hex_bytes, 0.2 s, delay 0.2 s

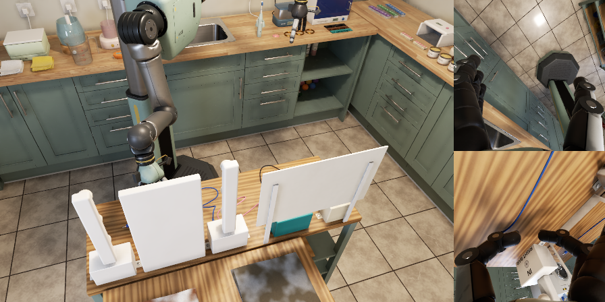R -228 904 687, 13 93 -35, 81 -31 -51, 22, tips 0 -21 129, 23 102 129, 0 19 131, -23 102 129. L 344 719 1569, 0 100 0, -38 0 -92, 126, tips 0 76 145, 23 -74 147, 0 -74 147, -23 -74 147. Base. Camera 994, 1 70 72, 100 -1 0

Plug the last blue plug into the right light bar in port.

72072B8889247A194AD49800800800800800800800800800800800800800800800800800800000800800800800800800800800800800800800800800800
